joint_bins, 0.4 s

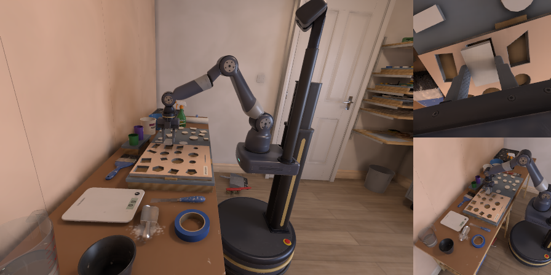R joints -8 44 72 0 63 98, 577 76 108, 0 0 -100, -100 0 0, 41. Torso joints 433. Base. Camera 414 1051 484, -4 -94 -34, -100 2 7

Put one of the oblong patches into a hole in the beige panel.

127 130 128 128 126 129 80 128 128 128 128
